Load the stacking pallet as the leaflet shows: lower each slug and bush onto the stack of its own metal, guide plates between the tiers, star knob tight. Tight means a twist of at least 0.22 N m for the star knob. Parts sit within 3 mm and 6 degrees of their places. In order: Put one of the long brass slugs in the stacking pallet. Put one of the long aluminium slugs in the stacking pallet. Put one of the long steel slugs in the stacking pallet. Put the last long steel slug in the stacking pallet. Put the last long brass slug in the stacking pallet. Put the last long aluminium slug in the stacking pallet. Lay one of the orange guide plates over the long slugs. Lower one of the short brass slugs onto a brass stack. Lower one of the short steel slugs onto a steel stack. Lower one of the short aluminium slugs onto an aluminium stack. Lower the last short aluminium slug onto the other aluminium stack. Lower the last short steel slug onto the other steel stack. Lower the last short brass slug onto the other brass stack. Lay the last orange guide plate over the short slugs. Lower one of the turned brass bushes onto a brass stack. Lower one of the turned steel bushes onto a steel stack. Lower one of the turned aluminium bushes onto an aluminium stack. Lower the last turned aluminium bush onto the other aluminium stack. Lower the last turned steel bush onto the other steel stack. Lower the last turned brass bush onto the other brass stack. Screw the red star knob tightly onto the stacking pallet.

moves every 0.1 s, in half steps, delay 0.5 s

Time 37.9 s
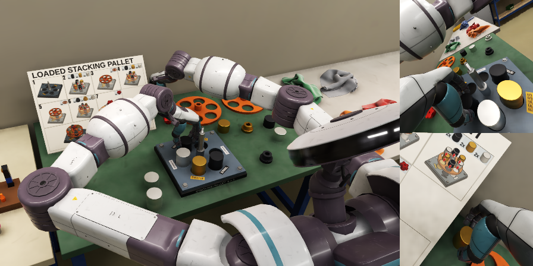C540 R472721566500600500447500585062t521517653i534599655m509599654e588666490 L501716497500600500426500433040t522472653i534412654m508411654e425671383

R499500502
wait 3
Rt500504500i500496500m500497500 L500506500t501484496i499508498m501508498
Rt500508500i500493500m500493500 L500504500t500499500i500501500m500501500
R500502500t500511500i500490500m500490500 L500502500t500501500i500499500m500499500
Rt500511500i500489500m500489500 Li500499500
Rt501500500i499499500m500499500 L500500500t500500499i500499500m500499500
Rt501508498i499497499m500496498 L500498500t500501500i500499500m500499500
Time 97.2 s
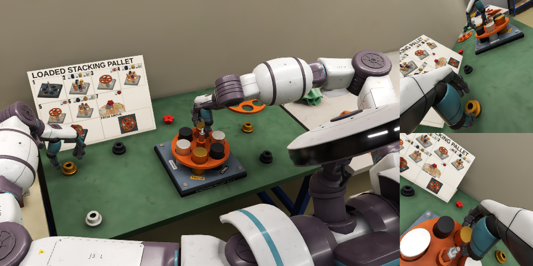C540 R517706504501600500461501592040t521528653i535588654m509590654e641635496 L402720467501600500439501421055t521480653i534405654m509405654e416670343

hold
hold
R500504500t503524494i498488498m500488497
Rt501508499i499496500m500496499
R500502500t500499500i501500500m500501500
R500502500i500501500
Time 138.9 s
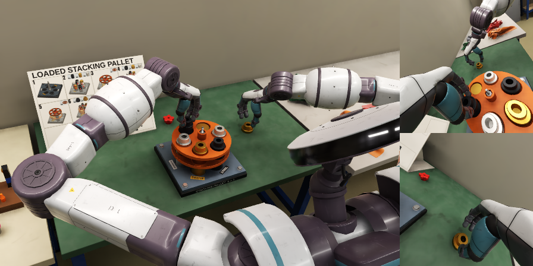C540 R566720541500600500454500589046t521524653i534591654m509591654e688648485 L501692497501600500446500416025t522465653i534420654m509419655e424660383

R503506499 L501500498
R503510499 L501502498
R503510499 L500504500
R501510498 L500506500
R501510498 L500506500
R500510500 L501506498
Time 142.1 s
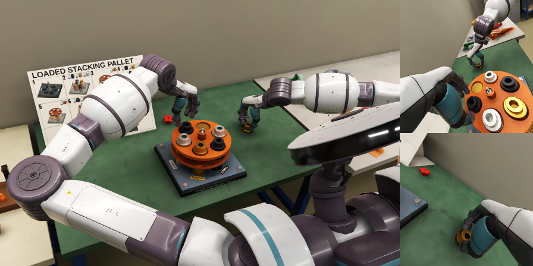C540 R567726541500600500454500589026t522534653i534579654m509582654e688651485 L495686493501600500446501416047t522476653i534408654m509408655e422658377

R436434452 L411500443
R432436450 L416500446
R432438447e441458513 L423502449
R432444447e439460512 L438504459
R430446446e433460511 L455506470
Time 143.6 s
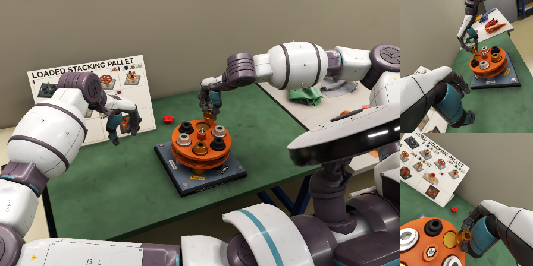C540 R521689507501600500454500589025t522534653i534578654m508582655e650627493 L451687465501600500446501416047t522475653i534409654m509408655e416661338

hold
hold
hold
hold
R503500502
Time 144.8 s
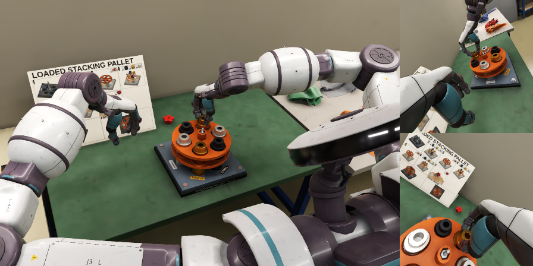C540 R517695504500600500454500589025t522534653i534578654m508582655e644629494 L451686465501600500446501416047t522475653i534409654m509408655e416661338

R500508500
R500506500
hold
hold
Rt501524493i498490497m500487496
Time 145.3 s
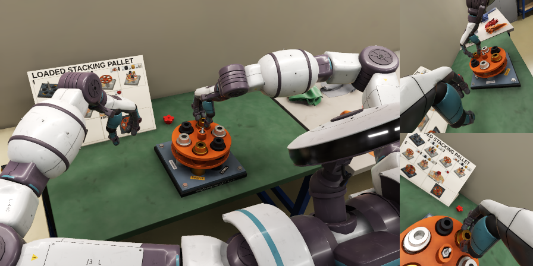C540 R517697504500600500454500589025t521534653i534578654m508582655e644630494 L451686465501600500446501416047t522475653i534409654m509408655e416661338

Rt500508498i499496499m500496499
Rt500499500i500501500m500501500
R500502500
Ri500501500m500501500
R502498501t500500499i500501500
R502490501t500498500i500503500m500503500
R500480500t500494500i500509500m500507500
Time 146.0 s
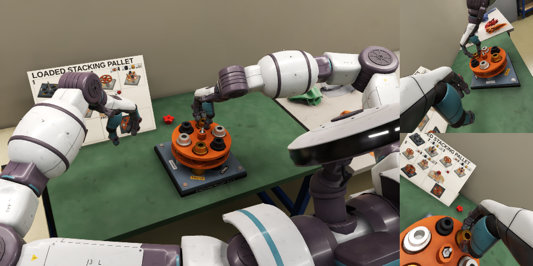C540 R517697504500600501454500589027t521533653i534579654m508582655e644630494 L451686465501600500446501416047t522475653i534409654m509408655e416661338

R497464501t500491501i499512500m500509500
R494454506500502500500t500494500i499508500m501505499
R483458518500506500500t500498500e483474493
R471470533500510500500
R456490552500516500500
R444508566500520500500
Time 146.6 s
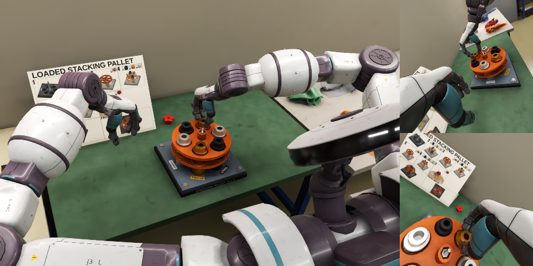C540 R517695504501600500454500589035t521530653i534583654m508586655e644630494 L451686465501600500446501416047t522475653i534409654m509408655e416661338

R440530573500522500500
R441546571502522501500
R446558567502520501500e422526501
R449564562502518501500e428532500
R451568559503518502500
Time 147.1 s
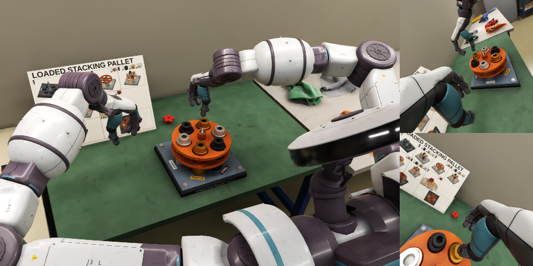C540 R510687513501600500463500593046t521525653i533591654m509591654e633626493 L452686464501600500446501416047t522475653i534409654m509408655e416661338

R451572556503518502500
R455572554502516501500
R458572549503516499500
R466562540504512501500
R475550531503508502500
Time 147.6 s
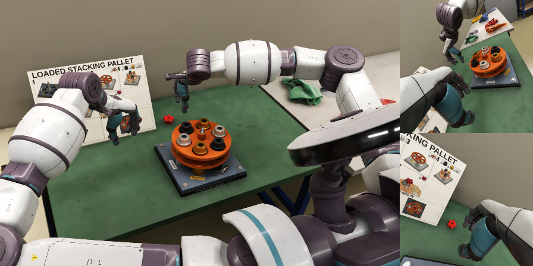C540 R495700531501600499480502598046t521525653i533591654m509591654e613635494 L451686465501600500446501416047t522475653i534409654m509408655e416662338

R488536518502506501500
R496524507
R499512502
hold
hold
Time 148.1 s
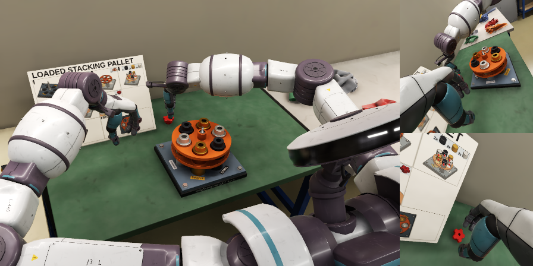C540 R484718544501600499494501600046t521525653i533591654m509591654e597646492 L451687465501600500446501416047t522475653i534409654m509408655e416662338

R500504500t500498500i500502500m500502500
R501506503t500494500i500506500m500505500
R499512504t500493500i500507500m500507500
R499516504
R499520502
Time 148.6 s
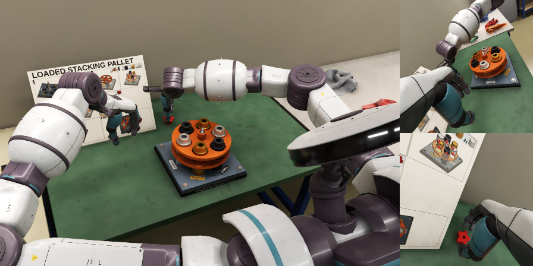C540 R483722546501600500496500600046t521525653i533591654m509591654e595648492 L452686465501600500446501416047t522475653i534409654m509408655e416662338

R500520500
R500520500
R500518500
R500512500
R500508500
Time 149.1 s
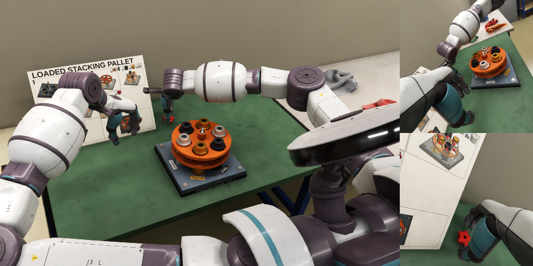C540 R483725546501600500496500600059t521518653i533598654m509598654e595650492 L451686465501600500446501416047t522475653i534409654m509408655e416662338

hold
hold
hold
Rt500505500i500497500m500497500
Rt500509500i500493500m500494500
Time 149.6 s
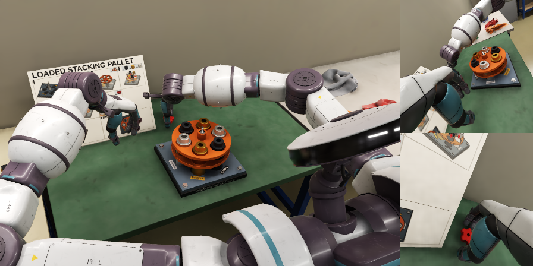C540 R483730546501600500496500600060t521518653i533598654m509599654e594652492 L451686465501600500446501416047t522475653i534409654m509408655e416662338

Rt500512500i500490500m500491500
Rt500511500i500489500m500489500
Rt500510500i500489500m500489500
Rt500509500i500489500m500489500
Rt500498500i500499500m499500500
Rt501510497i499498499m499495498
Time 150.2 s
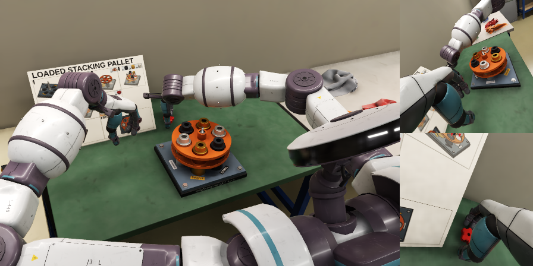C540 R483730546501600500496500600050t521524653i533594654m509595654e594653492 L451686465501600500446501416047t522475653i534409654m509408655e416662338

R500502500t502523493i499494497m499489495
Rt503532489i499488496m499485494
R500496500t502529491m500484494
R500486500t503528491i498485496m500484495
R503470495500498500500t503524492i497486496m500485495
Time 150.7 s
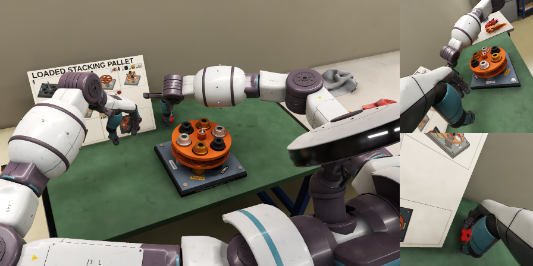C540 R483730546501600500496500600032t521531654i533580655m509586655e594652492 L452686465501600500446501416047t522475653i534409654m509408655e416662338

R508454488500494500500t502518495i498489497m500489497
R515438474500488500500i498490497
R523430458500480500500
R532426445500474500500t502520494i498489497m501488496
R538428436498470499500t503524492i498487496m500487495
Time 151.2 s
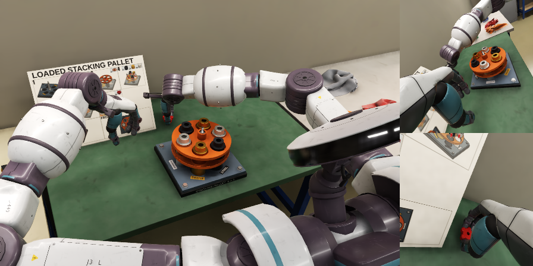C540 R483728546501600500496500600025t521537652i534581654m508584654e595651492 L451686465501600500446501416047t522475653i534409654m509408655e416662338

R540430433497468501500t503527491i497486496m500486495
R540432433497468501500t503528490i497485495m500485494e575454502
R541434431498468499500t503530490i497484495m500483494
R542434427498466499500
R543440425497466498500
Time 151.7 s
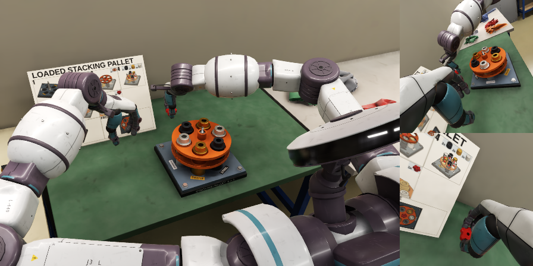C540 R489711536500600501479499598026t521536652i534580654m508584654e610639494 L451686465501600500446501416047t522475653i534409654m509408655e416662338

R543444425497464498500
R543450425498464499500
R544458423497464501500
R544470426496464499500e560490492
R542486430497466498500
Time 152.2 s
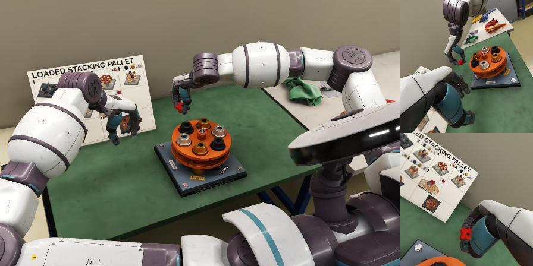C540 R500693517500600501450499587025t521536652i534580654m508583654e630629494 L451686465501600500446501416047t522475653i534409654m509408655e416661337

R535500440497472498500
R527508453498478499500
R518514469498484499500
R508516484t504527491m500486495
R502514494t503524492i497487496m500487495
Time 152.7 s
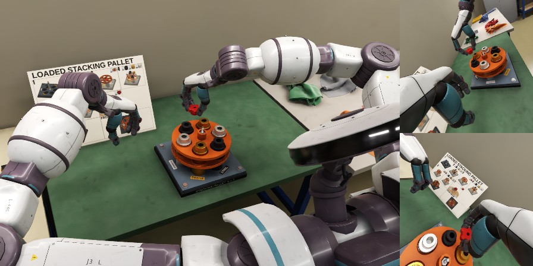C540 R511682497500600501425499566025t521536652i534580654m508583654e647626493 L452686465501600500446501416047t522475653i534409654m509408655e416661338

R500510500497498501500t503520494i497488497m501489496
R499506502
hold
hold
hold
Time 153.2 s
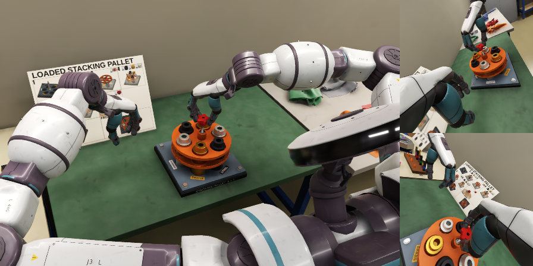C540 R516684487500600501416500554025t521536652i534580654m508583654e652629493 L452686465501600500446501416047t522475653i534409654m509408655e416661338

R500500500
R503502499
R503504499
R500508500
R500510500
R500510500
R500510500
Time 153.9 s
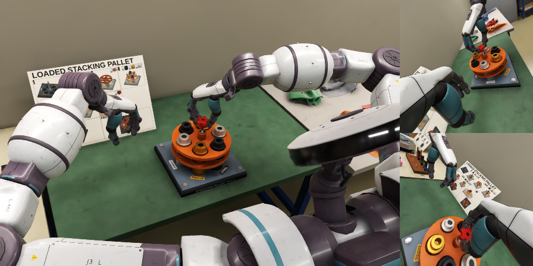C540 R516685487500600500416500554026t521535653i534580654m509583654e653630493 L451686465501600500446501416047t522475653i534409654m509408655e416661338

R500510500
R500510500
R500510500
R500510500
R500510500
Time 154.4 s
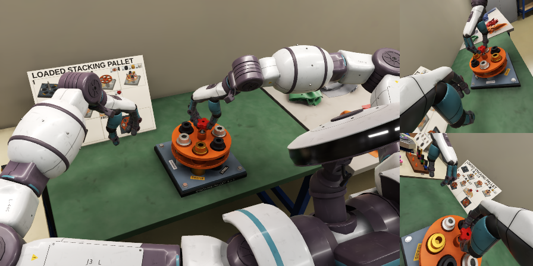C540 R516688487500600500416500554026t521535653i534580654m509583654e653631493 L451686465501600500446501416047t522475653i534409654m509408655e416661338

R500508500
Rt503523493i498488496
Rt503526492i497486496m500487496
Rt504529490i497484495m500485495
Rt504531489i497484494m500485494
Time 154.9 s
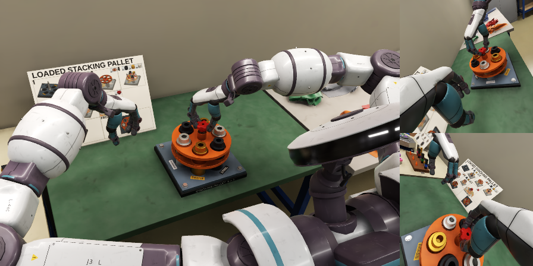C540 R516690487500600500416500554026t521535653i534580654m509583654e653633494 L451686465501600500446501416047t522475653i534409654m509408655e416661338

R500506500501510498500e494488498
R501504498501524498500
R499504497498544499500
R499506497498566499500
R499506497500576500500e430460494
R499504497501572498500
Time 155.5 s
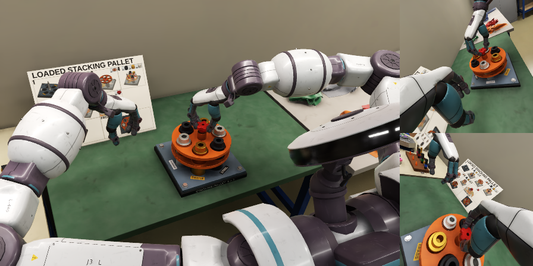C540 R516691488500600500417500556025t521535653i534579654m508582654e652632494 L452686465501600500446501416047t522475653i534409654m509408655e416661338

R499504497499554497500
R499504497499526497500
hold
hold
R501504498
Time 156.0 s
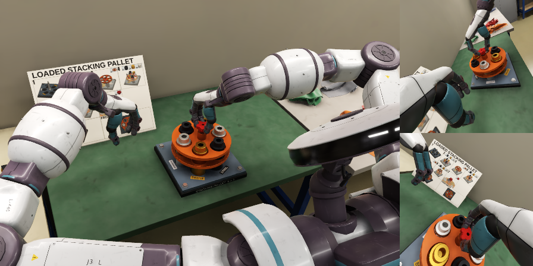C540 R516691487499600500459500591025t520536652i534579654m508583654e639624493 L451686465501600500446501416047t522475653i534409654m509408655e416661338

Rt503515496i498491498m500492498
R500504500t500501500i500499500m500499500
Rt500499500i500501500m500501500
R499504502
R498502506t500500499i500501500m500501500
R497500508t500500499i500502500
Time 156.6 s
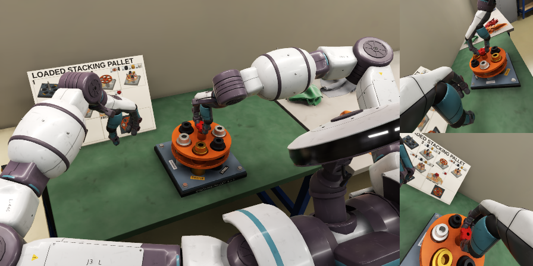C540 R516691487500600500470500595025t520535652i534580654m508583654e635623492 L451686465501600500446501416047t522475653i534409654m509408655e416661338

R497498512t500496500i500506500m501506500
R496494514t501492500i499512500m501511500
R491494513t502489500i499513500m501513500
R484496509t502488500i499511501m500510501
R479498506t503491500m500504500
R472498506
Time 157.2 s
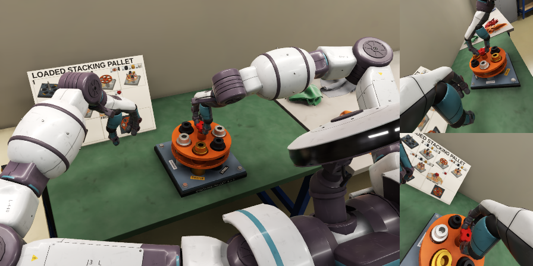C540 R516691489500600500470500595034t520529653i535582654m508585654e635623492 L451686465501600500446501416047t522475653i534409654m509408655e416661338

R470500516t502499500m500499500
R471500529t502503500
R481502540t500505500
R498502547t499507500e504502501
R516500542t498506500
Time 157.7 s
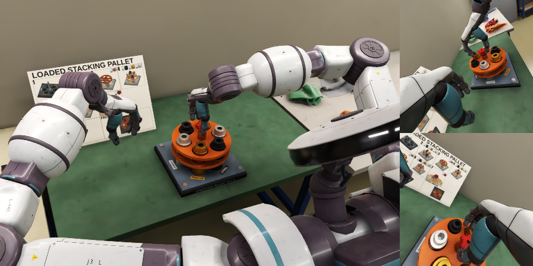C540 R511690491500600500470501595065t521512653i533597655m509598654e631623492 L452686465501600500446501416047t522475653i534409654m509408655e416661338

R534498532t495507500
R545502518t492505500
R550504500t491500500
R545504479t490495501
R532502463t493491501
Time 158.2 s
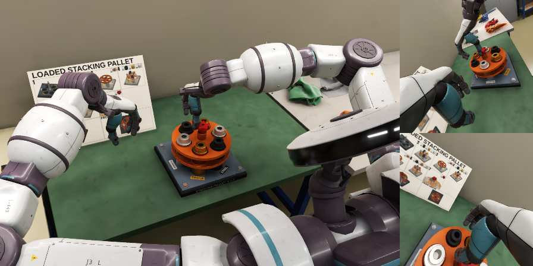C540 R508690500501600499470501595060t528516653i533597655m509597654e630624493 L451686465501600500446501416047t522475653i534409654m509408655e416661338

R514502454t497490501
R493502452t500491500
R476502460t503493500
R464502471t505495500
R457502488t506498500e456490497
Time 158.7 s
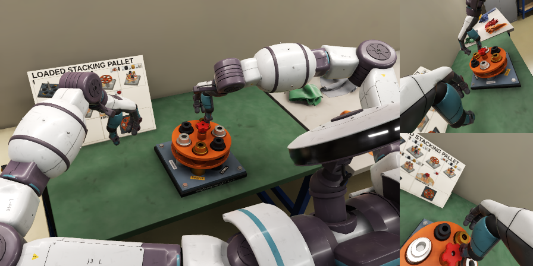C540 R518690500500600500470500595052t517524653i533597655m509597654e640625493 L452686465501600500446501416047t522475653i534409654m509408655e416661338

R457502507t507500500
R466500523t506502500
R480502537t505505500
R497500544t503506500
R514500543t500507500
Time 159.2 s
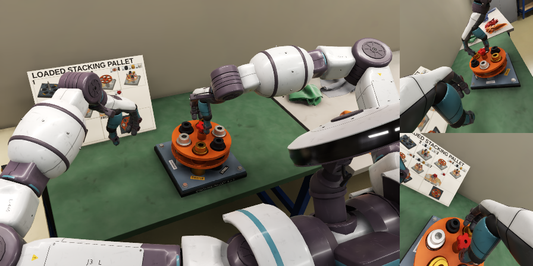C540 R512690492500600500470500595063t517513653i533597655m509597654e632623492 L452686465501600500446501416047t522475653i534409654m509408655e416661338

R531500533t497508500
R545502518t494505500
R550502500t492501500
R545504479t490496500
R532504463t492491501
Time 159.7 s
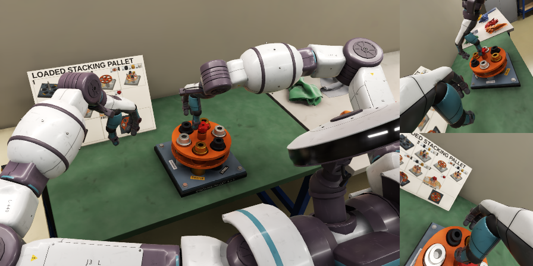C540 R508690500501600499470501595060t528516653i533597655m509597654e630624493 L451686465501600500446501416047t522475653i534409654m509408655e416661338

R515502452t495489501e503488495
R498502453t499489501
R486502460t502491501
R483502472t504493500
R482502483t505496500
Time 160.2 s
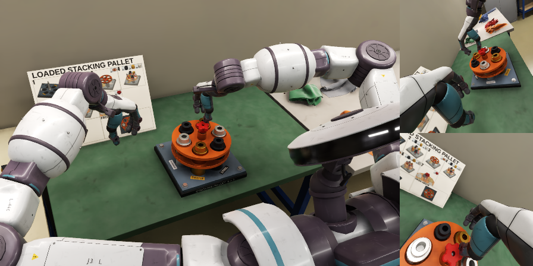C540 R518690500500600500470500595050t519527652i533597655m509597654e640625493 L452686465501600500446501416047t522475653i534409654m509408655e416661338

R487500491t506499500
Rt505502500
Rt504503500
Rt503504500
Rt502505500
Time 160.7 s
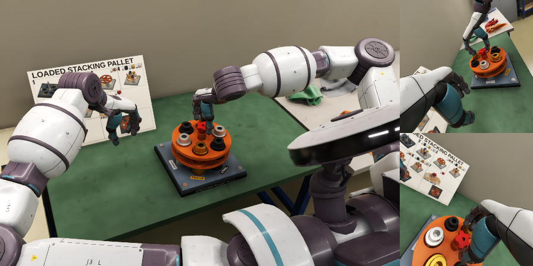C540 R516690491500600500470500595063t518513653i533597655m509597654e636623492 L451686465501600500446501416047t522475653i534409654m509408655e416661338

R496500499t501506500
R488500499t500506500
R480500501t500507500
R473502508
R471502519t499506499
R473500530
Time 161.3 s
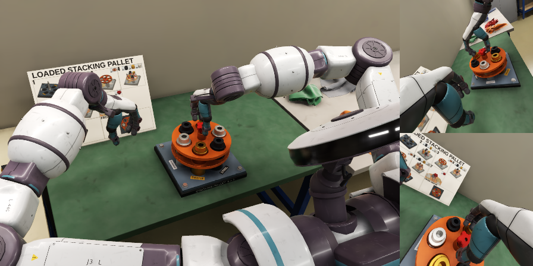C540 R515690491500600500470500595062t523514653i533597655m509597654e635623492 L452686465501600500446501416047t522475653i534409654m509408655e416661338

R482500538
R498500547
R517500543t497504500
R536500533e538502501
R545502516t495500500e546498499
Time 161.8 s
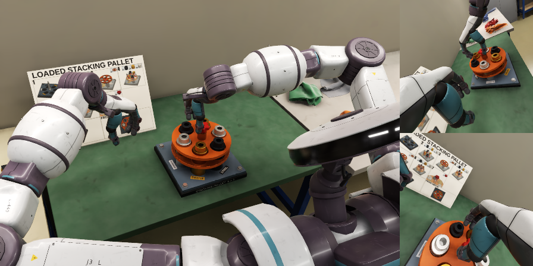C540 R508690494501600499470501595059t523518653i533597655m509597654e629624493 L451686464501600500446501416047t522475653i534409654m509408655e416661338

R548502496t494496500
R542502477t494493500
R530504462t496490501
R511504455t499488501
R492502451t502488501
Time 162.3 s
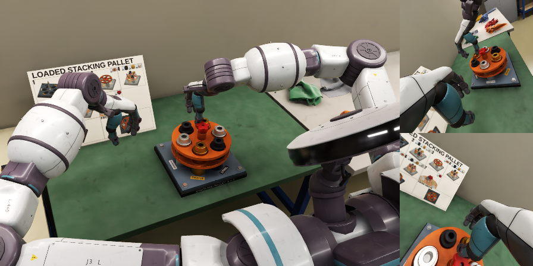C540 R512690503500600499470501596050t524527653i533597655m509597654e635625493 L451687465501600500446501416047t522475653i534409654m509408655e416661338

R473502461t504491501
R461502476t506495501
R456502494t506498501
R458500513t506501500
R470500528t504504500e475496498
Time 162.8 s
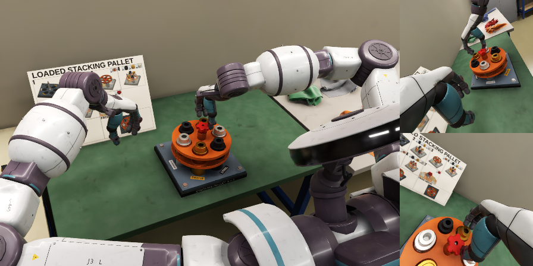C540 R518691494500600500470500595058t516518653i533597655m509597654e639624493 L452686465501600500446501416047t522475653i534409654m509408655e416661338

R485500541t503506500
R503500545t501507500
R523502542t499508499
R538502530t495507499
R547502512t492504499
